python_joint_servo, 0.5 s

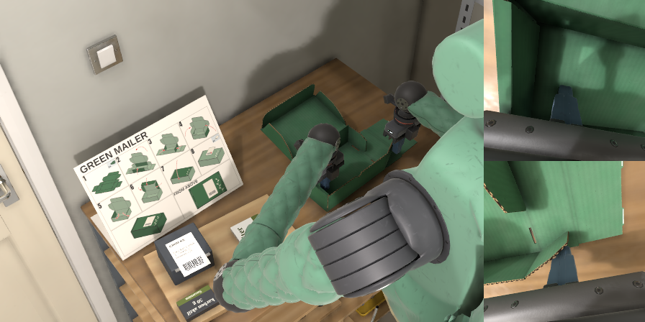R joints 3 27 -12 104 31 -97 8, 620 -340 48, 2 8 -100, 17 -98 -7, 0. L joints 30 13 -62 89 34 -90 67, 638 -96 15, 1 -6 -100, 15 -99 6, 0. Torso joints 917. Base. Camera -336 614 1515, 60 -28 -75, -49 -87 -7
right.servo_j([0.051, 0.474, -0.205, 1.816, 0.547, -1.700, 0.137])
right.gripper.move(0.000)
left.servo_j([0.526, 0.229, -1.075, 1.548, 0.586, -1.563, 1.176])
left.gripper.move(0.000)
torso.move(0.917)
base.move(0.000, 0.000, 0.000)

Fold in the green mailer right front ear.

right.servo_j([0.121, 0.399, -0.254, 1.756, 0.541, -1.708, 0.161])
left.servo_j([0.520, 0.227, -1.080, 1.532, 0.578, -1.540, 1.171])
